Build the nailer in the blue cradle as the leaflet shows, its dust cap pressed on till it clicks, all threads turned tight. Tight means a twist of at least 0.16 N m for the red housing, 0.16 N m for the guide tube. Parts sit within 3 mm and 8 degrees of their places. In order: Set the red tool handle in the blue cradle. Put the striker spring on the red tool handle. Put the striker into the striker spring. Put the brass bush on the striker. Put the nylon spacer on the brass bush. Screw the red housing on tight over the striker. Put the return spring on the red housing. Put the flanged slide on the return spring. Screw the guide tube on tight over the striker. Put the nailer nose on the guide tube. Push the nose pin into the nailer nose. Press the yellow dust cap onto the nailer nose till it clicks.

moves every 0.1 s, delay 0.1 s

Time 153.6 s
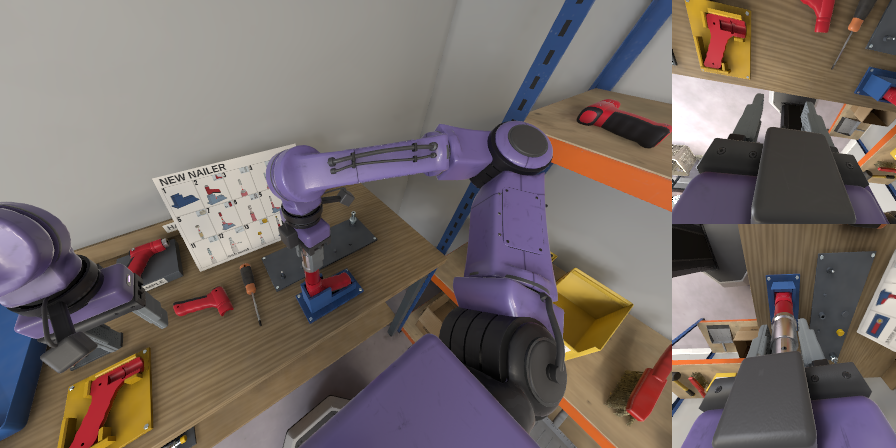C546 R487602321500600500427500569039e570548332 L422595281498600501586501552055e389532204 E466546

R500500500500425500500
R500500500500424500500
R500500500500424500500e497521507
R500500499500429500500
R500500499500450500500
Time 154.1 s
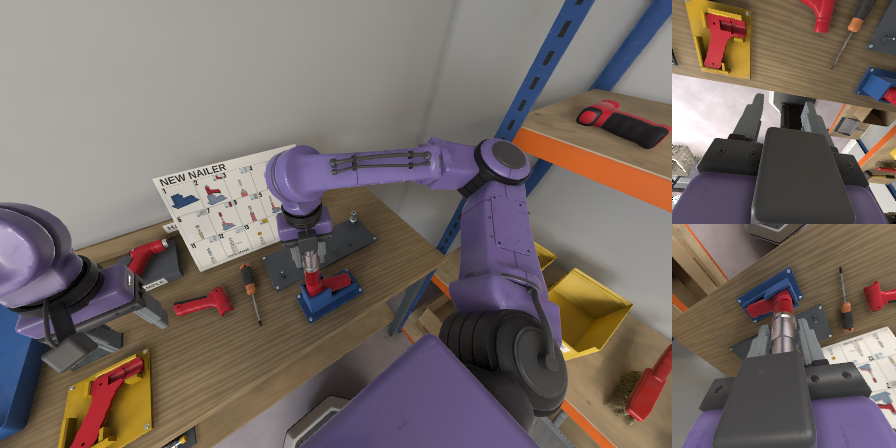C546 R487603321500600500406500465039e569556336 L422595281498600501585501552055e389532204 E466546

R500500500500473500500
R500500500
hold
hold
R500500500500501500460
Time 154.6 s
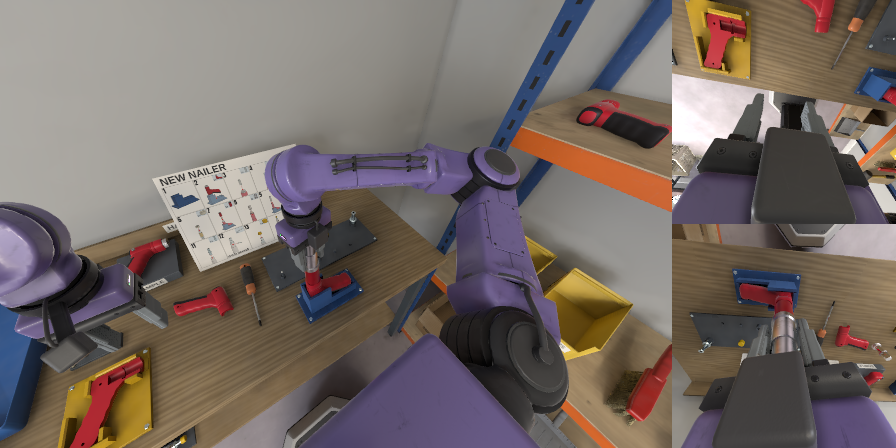C546 R487603321500600500431500427039e568560337 L422595281498600501585501552055e389532204 E466546

hold
hold
hold
R500500500500504500500
R500500500500524500500
